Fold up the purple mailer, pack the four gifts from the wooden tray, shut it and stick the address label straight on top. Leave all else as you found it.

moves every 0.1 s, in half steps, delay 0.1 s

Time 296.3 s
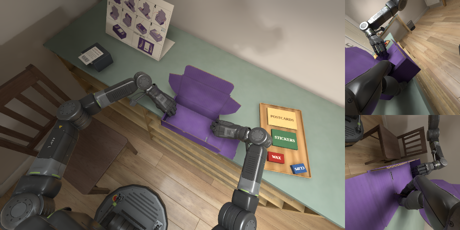C566 R563693314501585553400498505000t515542624i517554625m505554625r488553621l472553610e560661221 L501697336517598501420514558003t515456622i519437625m504439624r488440622l473440609e410656312

R496508493510500493500
R496508493508500494500e510512480
R497508495505500495500 Li501522490l501501500
R499508496
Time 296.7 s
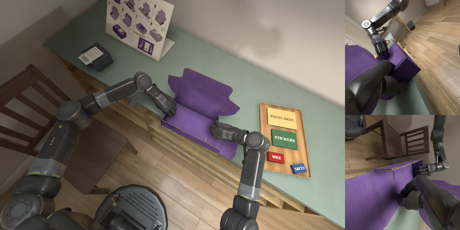C566 R563694313505581558400502505000t514542624i518554625m505554625r488553621l472552609e562665216 L501697336517598501420513558003t515456622i519437625m504439624r487440621l472439609e410656312

R499508498l499499500
R499508498
hold
hold
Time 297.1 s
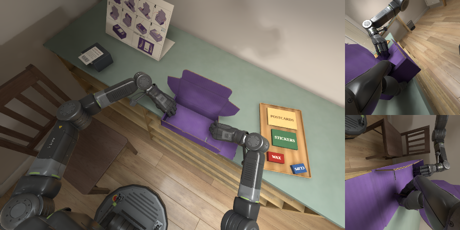C566 R563695313505580559400503505000t514542624i518554625m505554625r488553621l472551609e563665215 L501697336517598501420513558003t515456622i520437625m504439624r487440621l473440609e410656312

R501508498
hold
hold
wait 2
R499510498
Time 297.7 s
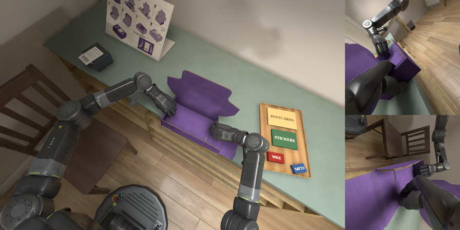C566 R563695313505580560400503505000t514542624i518554625m505554625r488553621l472551609e563665215 L501697336517598501420513558003t515456622i520437625m504439624r487440621l473440609e410656312

hold
R501512498
hold
R500512500 Lr501505498l499500500
Rr500498499l501498500
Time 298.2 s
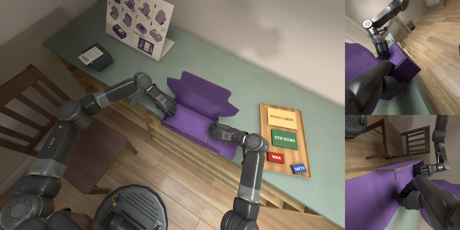C566 R563695313505580560400503505000t514542624i518554625m505554625r488553621l471552609e563666214 L501697336517598501420513558003t515456622i520437625m504439624r487440621l473440609e410656312

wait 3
L500500500496498499500t500475487i500518493m500509496r500504499
L498500499490494497500t499479490i501516494m500508497r500503499l501499500
L498500501484490491500t499481491i501515495m500507497
L496502501479488488500t499483492i501514495m501506498
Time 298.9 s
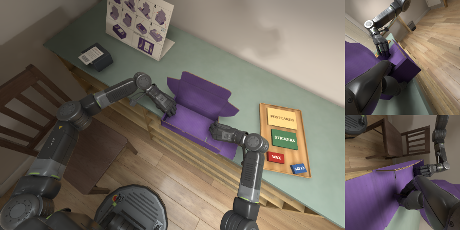C566 R563695313505580560400503505000t514542624i518554625m505554625r487553621l472551610e563666215 L501697336518598499419516557003t515456623i520438625m504439624r487440622l472439609e410656312

L495506503477486485500t498484493i500513496l500501500
L495508503479488486500t499485494i499511496m500505498r501503499l500502499
L493514504483492485500i499509496
L492518506485494486500t501483493i499508497m500503498l499503499
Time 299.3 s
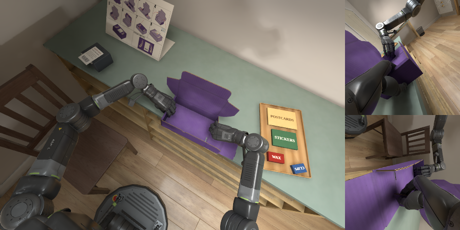C566 R563695313505580560400503505000t514542624i518554625m505554625r487553621l472551610e563666215 L501697335527596488417529548005t513460624i522440624m504440624r488440622l473436610e408660311

L494520507490494493500i499507498r500502499l499501500
L495520505496494501500t505480492i499506499m501501500l500501500
L496518505501496511500
L497518503504496516500t504482493l500502500
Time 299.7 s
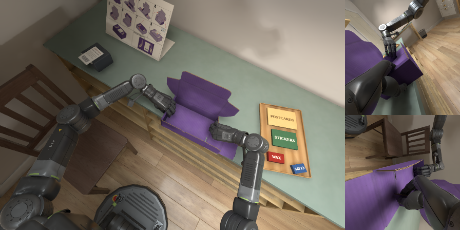C566 R563695313505580560400503505000t514542624i518554625m505554625r487553621l472551610e563665215 L501697335529595487417532547006t513460623i521439624m504440623r488440621l473433609e407661311

L499518502502496515500m500503499
L499518502501496513500t503485494i500508497m500505498
Le504494501
L498516501499498504500
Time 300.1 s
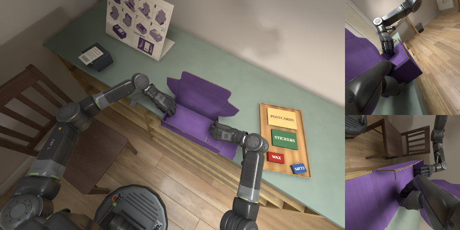C566 R563695313505580560400503505000t514542624i518554625m505554625r487553621l472551610e563666215 L501698335519598491414521547004t514457622i521438625m504438624r488438622l473434609e409658311

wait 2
Lt504476489i499514495m500508497r500506498l500501500
Lt506466481i499520492m500511495r501507497l500502500
Lt506466480m501512495r501508497
Li499521492
L500516500500498506500i498521491r500507497l500502500
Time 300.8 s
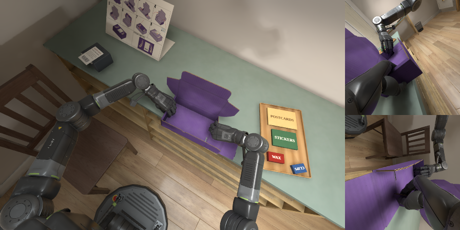C566 R563695313505580560400503505000t514542624i518554625m505554625r487553621l472551610e563666215 L501698335519598491414520547003t514456622i522439624m504438624r488438621l473435609e409657311

L500518500504498509500
Rt504526488m500493497r500499500l502498499 L501520498505498512500l500502500
L500520500504498514500
L500520500504500514500
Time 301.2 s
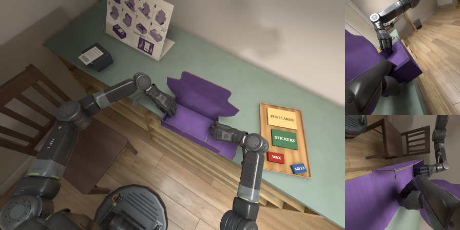C566 R563695313505580560400503505000t514542624i518554625m504554625r487553621l472551610e563666215 L501698335514599494413515547003t514456622i522439624m505439624r487438621l473436609e410656312

L500522500504500514500t507465478i498519492m500510496r501504499l500502500
L500522500504498514500
L500522500506498516500
L500522500506498516500l500503499
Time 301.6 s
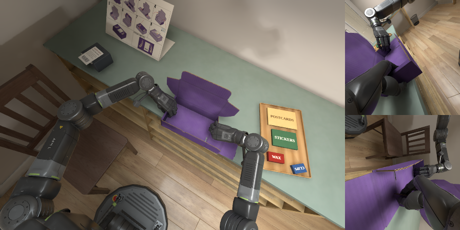C566 R563695313505580560400503505000t514542624i518554625m504554625r487553621l472551610e563666215 L501698335507600498412507547003t514456622i521439624m505439624r488438621l473437609e412654312

L500522500506500514500
L500524500506500514500
L500524500506500514500
hold
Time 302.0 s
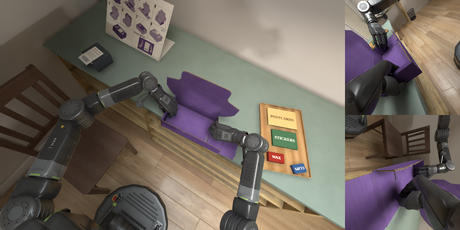C566 R563695313505580560400503505000t514542624i518554625m504554625r487553621l472551610e563666215 L501698335499600502412498548003t514457623i521439624m505439624r488439621l473439609e415651312

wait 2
Rm500494497r500498499l501497499 Lt505470483i499515495m499507498r500503499
Lt504476488i499511497m499505499r500502499l500500501
L496524501497498497500t504479490i499509497m500504499
L495522503493498490500t503482492i499508497m500503499r500501500
L495522503490500485500t503485494i500507498r500501500
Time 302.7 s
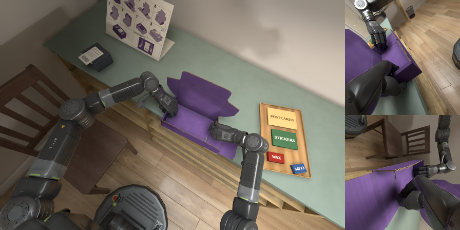C566 R563695313505580560400503505000t514542624i518554625m504554625r487553621l472551610e563666215 L501698335498600502412497547004t514457623i521439624m504439624r488439621l473439609e415651312

L495522503488500484500t503486495i500506499m500503500r500501500
L496520501488500482500t502488496
L496518501490498483500i499506498r500501500
L496516501490498485500t502489496l500502499
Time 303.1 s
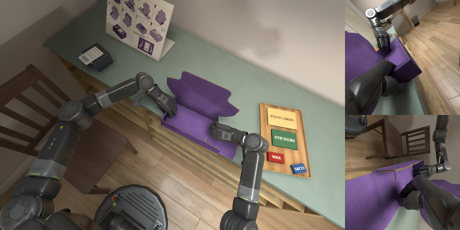C566 R563695313505580560400503505000t514542624i518554625m504554625r487553621l472551610e563666215 L501698335511599495413512548004t515457623i521438625m504438625r488438621l473438610e412656312

L498516501489498487500i500505499m500503499
L498516501490498485500t502489496i500504499m500502499
L496514501490498485500l500501500
L495516503488496482500i500503499e483522495
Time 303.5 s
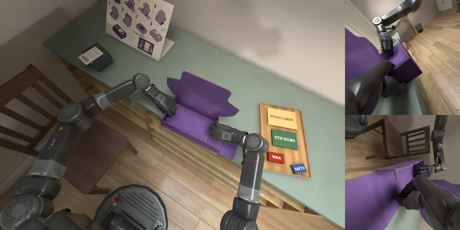C566 R563695313505580560400503505000t514542624i518554625m504554625r487553621l472551610e563666215 L501698335520597490415523548005t514459623i521439625m504439625r488438621l473436609e410659311

L495516503489496480500m500501500l500501500
L493516502487494480500t502488496i500504499r500501500
L493518504487494480500l500502500
L493518504488494482500m500501499l500502500
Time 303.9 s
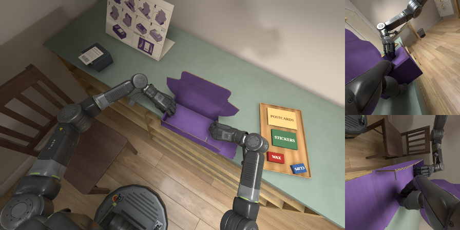C566 R563695313505580560400503504000t514542624i517554625m504554625r487553621l471551610e563665215 L501698335528595485418532547008t514461624i521438624m504439625r488439621l472432609e409661311

hold
Lr500501500l500502500
hold
hold
Rt503520492i502486494m500496498r500499500l500498499 L493516504494496492500t502487496i500505499l501502500
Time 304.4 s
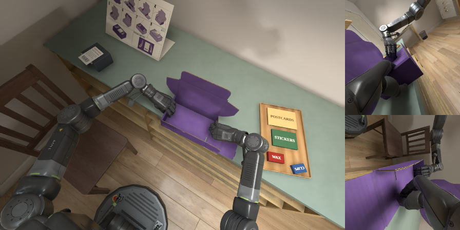C566 R563695313505580560400503504000t514542624i517554625m504554625r487553621l471551610e563665215 L501698335531594484418535546009t514462624i521437625m504440624r488440621l472430609e408662310

Rt503516494i503488495 L493512504495496496500t502489497i500504499m500499500
Rt503513496i503490497m501497499l500498499 L493510502496496499500t501490497i500503499l500501500
Rt502512496i501493497m501498499 L493506502498496499500t501491498
R499508498t502512496i499495498r501499500l501498499 L495504503501496502500t501492498i500502500
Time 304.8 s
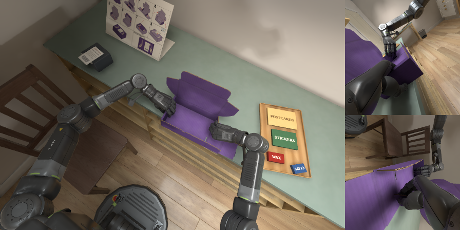C566 R563695313505580560400503505000t514541625i521553625m503554625r487553621l471551609e563665215 L501698335528595485417532546009t514462624i521437624m504439624r488440621l473429609e408661311

R499504498495502503500t503511496 L496504501502496507500l500501500
R498500499t503510497 L498502501504498509500t501494498
R498498499495500503500 L498502499503498511500
R498496499495500503500t502509497m500499499 L498502499502498507500i499501500
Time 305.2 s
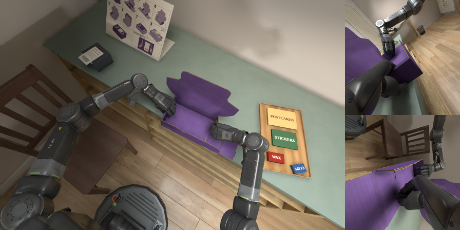C566 R563695313505581559400502505000t514540625i521554625m504554625r488554622l471552609e563665215 L501698335523597489415525547007t515460624i521438625m504438624r488439622l472429609e408659311

R499494498495500503500i500495499m500499500l501498500 Lt501496499r500503499l500501500
R499494498
hold
hold
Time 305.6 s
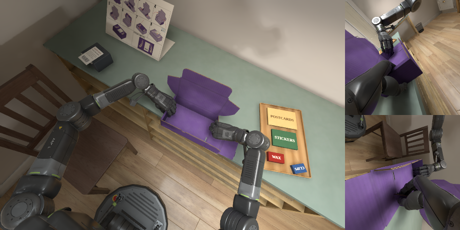C566 R563694313504583556400502505000t514540625i521554626m504554625r488554622l471551610e562664217 L501698336520598490414522546007t515459624i521437625m504438624r488438622l472430609e408658311

hold
Rt502509498l501499499 Lt500496499
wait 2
L498504499499500498500t501492497i500503499m500503499
L498506499496500493500t501490496i500505498r500504499l499501500
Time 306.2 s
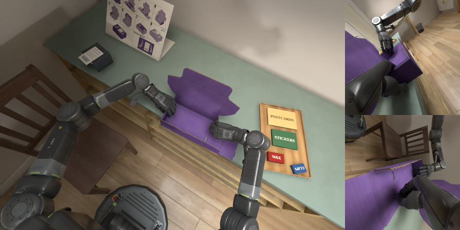C566 R563694313504583556400501505000t514540625i521554626m504554625r488553622l472552609e562663217 L501698336520598490414522546007t514460624i520438625m504438624r487438622l472430609e408658311

L498508499494498490500t501490496
L496510501494498490500i500504499
L496512501494498490500t501489496l500502500
L496514501493498490500i500503500l501502500
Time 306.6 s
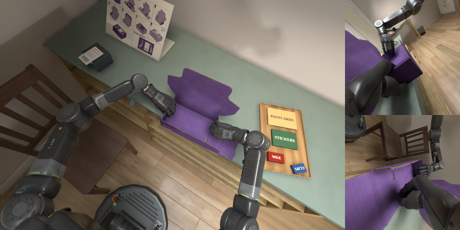C566 R563694313504583556400501505000t514540625i521554626m504554625r488553622l472552609e562663217 L501698335525596487416528546006t514460623i521439624m504439624r487439622l471429609e408660311

L496516501491498487500
L496518501491498487500
R500504500
Rr500498499l502498499 Lt502486495i500505498m500501500r500502499l501501500
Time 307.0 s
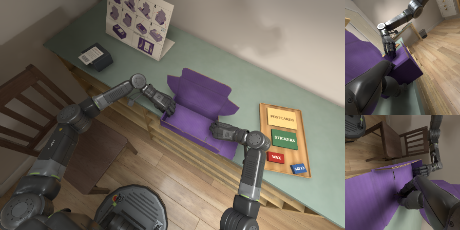C566 R563693313504582557400501505000t514540625i521554626m504554625r488554622l472552610e562663217 L501698335529594485418533546008t514461624i521438625m504439624r487440622l472429609e407662310

L498518501497496497500
L498518501499496502500
L498518501503498505500
L498518499502498507500
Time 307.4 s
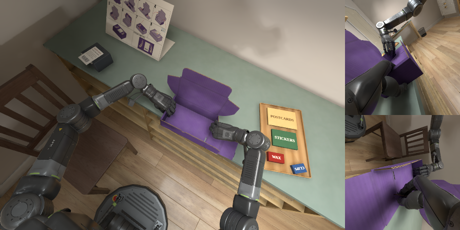C566 R563694313504583556400501505000t514540625i521554626m504554625r487553622l472552609e562663217 L501698336526596487416529546006t515460623i521439624m504439624r487440621l473428609e408661311

L500516500502498509500
L500516500502498509500t501489497l500501500
L501516498502498507500e502494501
hold
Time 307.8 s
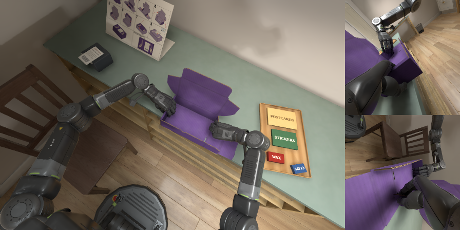C566 R563694313504583556400501505000t514540625i521554626m504554625r487553621l473552609e562663217 L500699336520597490415522547005t515458623i521438624m504438624r487439622l472429609e409659311

Lt501491497m501503499r501503499l500501500
Rt503509497l501500500
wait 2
L499508498t500495498i500503499m500502499r500502500
L498502499t499500500i500501500m499500500r499500500
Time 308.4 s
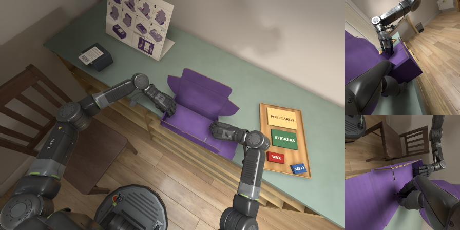C566 R563694313504583556400501505000t515540625i521554626m504554625r487553621l473552609e562664217 L500699336520598491414522547005t515458623i521438624m504438625r488438622l472429609e409658311

Lt500501500i500499500m500499500r500499500l500499500
L498502499498498499500t500501500i500499500m500499500r500499500l500498500
L498498499494498492500i500499500
L498492501492500485500
